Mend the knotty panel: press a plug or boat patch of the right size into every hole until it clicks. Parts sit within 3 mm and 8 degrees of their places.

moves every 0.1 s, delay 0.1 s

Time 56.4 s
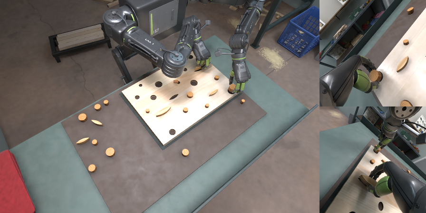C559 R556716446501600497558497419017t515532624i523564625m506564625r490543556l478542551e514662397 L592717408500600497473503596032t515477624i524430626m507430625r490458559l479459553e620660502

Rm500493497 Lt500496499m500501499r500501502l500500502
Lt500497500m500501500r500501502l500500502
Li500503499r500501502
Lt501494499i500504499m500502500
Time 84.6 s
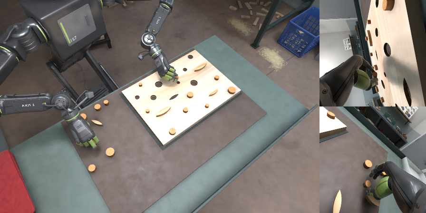C559 R426719340502600497560497420032t515523624i524570625m506571626r490540566l479539560e336655349 L520714421577563491512499599003t515467624i516440625m506456566r490459558l479460553e513655516

L500497503502500518500i501511497m500500497r500499498
L500498503502500519500t502488496i502512496m500499498l500499499
L500497503502500518500t502489497i502511496r500499499
L500497502501500518500t501491498i501509497m500499499r500499499l500499499
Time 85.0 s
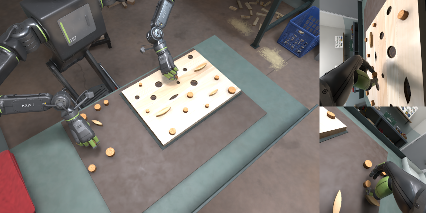C559 R426719340502600497560497420032t515523624i524570625m506571626r490540566l479539560e336655349 L519714422558581494512499599004t515467624i516440625m506455563r490458557l478459551e512649520

L500498503501500519500t501492498r500499499
L500499503502500519500t501491497
L500499503502500519500i501508497
L500499502502500519500t501492498i501508498
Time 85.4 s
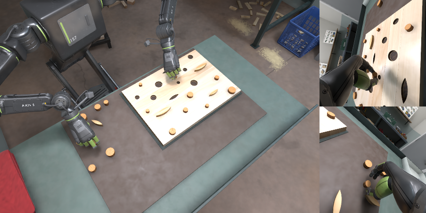C559 R426719340502600497560497420032t515523624i524570625m506571626r490540566l479539560e336655349 L518714423532595497512499599005t515467624i516440625m506455563r490458556l478458551e512645521

L501499503502500518500t501490497i501510497
L500499503502500518500t501486496i502514496
L500500503502500519500t501487496i502513495
L500500502502500519500t502488497i502512496
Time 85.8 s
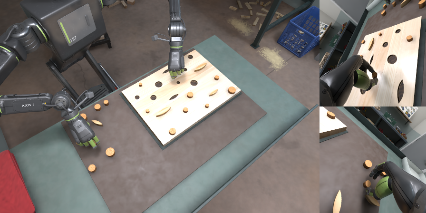C559 R426719340502600497560497420032t515523624i524570625m506571626r490540566l479539560e336655349 L518714424505600500512499599004t515467624i516440625m506455563r490458556l478458551e512646521

L500500503502500519500t502490498i502509497
L499499502501500517500t501491498
L499499501501500511500t501492498i501507498
Lt501494498i500505498m500500501r499500501l501500501
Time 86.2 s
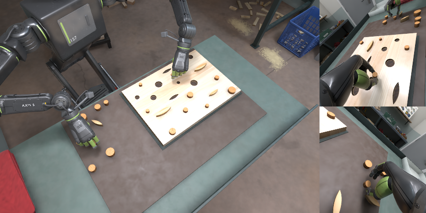C559 R427719340502600497560497420032t515523624i524570625m506571626r490540566l479539560e336655349 L517714425481598503512500599005t515467624i516440625m506455563r490458556l478458551e513651518

L499499501t501496499i500504499m500501502r500500502l501501502
Lt501497499i500503499m500501503r500501503l501501503
L500499501500500501500t501494498i501506498m500501503
L500500502501500508500t501493498i501507498l500500501
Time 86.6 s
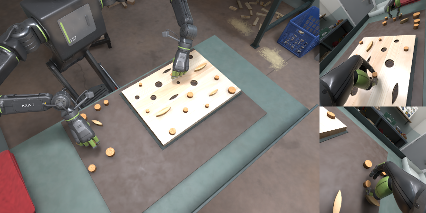C559 R426719340502600497560497420032t515523624i524570625m506571626r490540566l479539560e336655349 L517714425480598503512499599005t515467624i516439625m507456565r490458559l479459553e513651518

L500501502501500515500t501491498i501509498m500499500r500499499l500500499
L501501502502500518500t501487496i502513496m500499498
L501501503502500518500t501487496i502514495r500499498l500499498e502509486
L500502503502500518500t501490497i502511496m500500498
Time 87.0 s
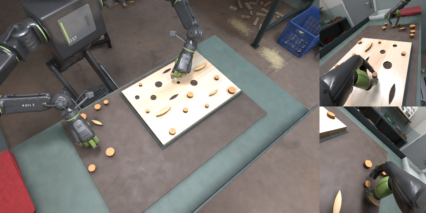C559 R427719340502600497560497420032t515523624i524570625m506571626r490540566l479539560e336655349 L517715426456590506512499599004t515467624i516440625m507455564r490458558l478459552e513655513

L500502502502500517500t501492498i502508498r499499498
L499505502501499511500t501493498i501507498
L499508501
L500510501500500500500t500495498i500506498m500500501r500501501l501500501
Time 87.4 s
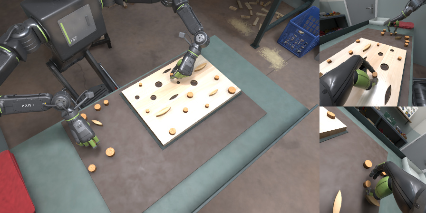C559 R426719340502600497560497420032t515523624i524570625m506571626r490540566l479539560e336656349 L516717426442581507511500599004t515467624i516440625m507455563r489457556l478458551e514660510

L499510501t500496499i500505499m500500502r500501502l501501501
L499507501m500500503r500501502l501501502
L500505500i501505499m500500501
Lt500498499i500502499m500500499r500500499l500499500
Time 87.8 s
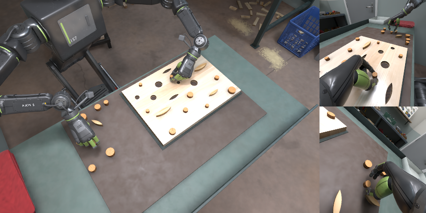C559 R426719340502600497560497420032t515523624i524570625m506571626r490540566l479539560e336656349 L517721426442581507512500599005t515468624i515440626m507456566r490458558l479459553e513662509

L499500501t500501500i500499500l500499499
Lt500503500i499497500
Lt500505500i499495500
Lt500508500i499491500m500501503r500500502l500501502
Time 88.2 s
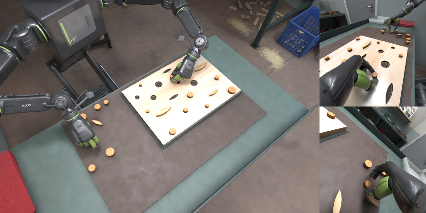C559 R426719340502600497560497420032t515523624i524570625m506571626r490540566l479539560e336656349 L516721426442581507512500599011t515472624i515435626m507456564r490458557l478458552e513662509

Lt500505500i500493500m500502504r500503504l501503503
Lm500501507r500502506l500501503
Ll500500502
Lm499499504r500499503l500500502
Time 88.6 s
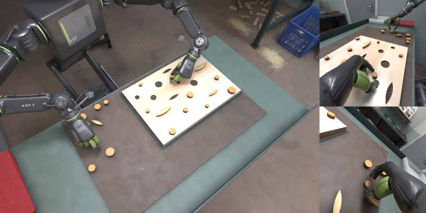C559 R426719340502600497560497420032t515523624i524570625m506571626r490540566l479539560e336656349 L516721426442581507512499599018t515476624i515430626m507457572r490460563l478460556e513662509

L500497501m499500502r500500502
L500492501i500501500m500500502r500500502l501500502
L499485500r500500502
L499482500m500499501l501500502
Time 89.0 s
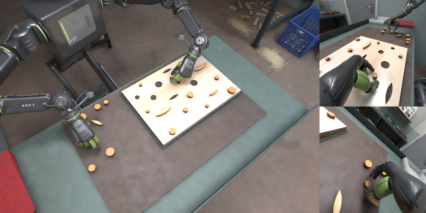C559 R426719340502600497560497420032t515523624i524570625m506571626r490540566l479539560e336656349 L517718426442581507512500599017t515476624i515430626m506457573r490460566l479460558e513660509

L499483501500500499500e500489503
L498487501499500493500
L497491501498500487500
L496493502497500485500
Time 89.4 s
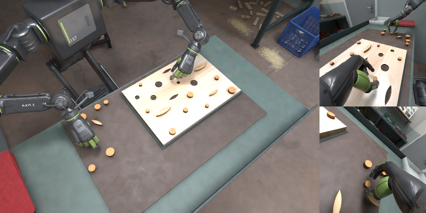C559 R426719340502600497560497420032t515523624i524570625m506571626r490540566l479539560e336655349 L516713426451587506512500599018t515476624i515430626m506456574r490460566l479461559e513655513

L497494502497500484500
L497494501498499484500
L497494501498499485500
L496494501497500485500
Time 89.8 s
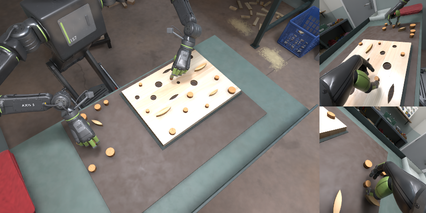C559 R426719340502600497560497420032t515523624i524570625m506571626r490540566l479539560e336655349 L516711426476597502511501599018t515476624i515430626m506456574r490460566l479461559e512651520

L496495501497500484500e497489511
L496495501497500484500e497487509
L497495501498500486500
L498496501499500491500
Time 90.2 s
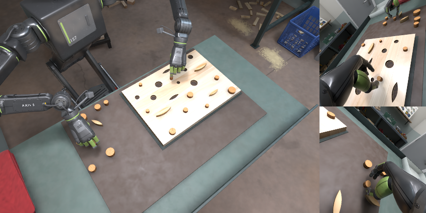C559 R426719340502600497560497420032t515523624i524570625m506571626r490540566l479539560e336655349 L516709426496600498511503599018t515476624i515430626m506456574r490460566l479461559e511646524

hold
hold
hold
Lt500501500i500498500m500500501
Lt500509501i501489501m499499510
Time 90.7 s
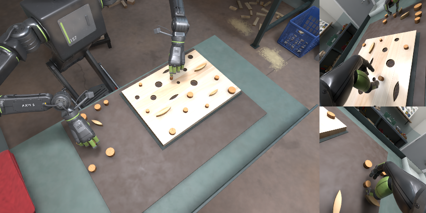C559 R426719340502600497560497420032t515523624i524570625m506571626r490540566l479539560e336655349 L516709426499600498512503599019t515477624i515429626m506457575r490460566l479461559e511645525

Lt500521502i502478501m498488533
Lt501529500i505474500m498459547
Lt501526497i504478498m499446537
Li506487497m502453515
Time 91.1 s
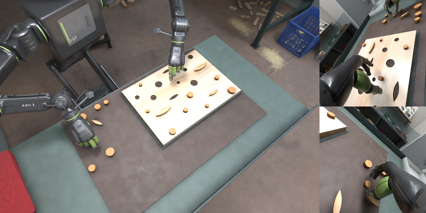C559 R426719340502600497560497420032t515523624i524570625m506571626r490540566l479539560e336655349 L516709426499600498512503599081t515505625i520400626m504419624r490460566l479461559e511645525

Lt500507498m502474501
hold
hold
hold
